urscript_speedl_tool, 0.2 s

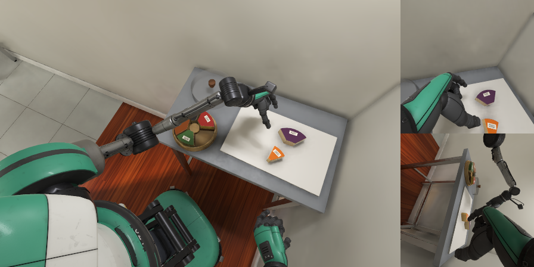R 182 695 -18, 60 70 39, -54 0 84, 51, tips 15 2 124, 15 92 125, 6 43 74, -10 40 66, -21 39 59. L 203 664 334, 50 76 -42, -42 -21 -88, 54, tips 15 1 125, 15 -93 125, 6 -43 74, -10 -40 66, -22 -39 59. Base. Camera 819, -6 92 38, 100 6 0

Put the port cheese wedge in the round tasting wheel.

speedl(in_tool([0.000, 0.000, 0.000, 0.00, 0.00, 0.00]), a=5) # right
rq_move(120) # right
set_thumb([0.000, 0.000, 0.000]) # right
set_index([0.000, 0.000, 0.000]) # right
set_middle([0.000, 0.000, 0.000]) # right
set_ring([0.000, 0.000, 0.000]) # right
set_little([0.000, 0.000, 0.000]) # right
speedl(in_tool([0.086, -0.049, 0.200, 0.40, -0.36, 0.18]), a=5) # left
rq_move(130) # left
set_thumb([0.000, -0.020, 0.003]) # left
set_index([0.000, 0.018, 0.003]) # left
set_middle([0.002, -0.002, -0.005]) # left
set_ring([0.000, 0.000, 0.000]) # left
set_little([0.002, -0.004, -0.005]) # left
set_base([0.000, 0.000, 0.00])
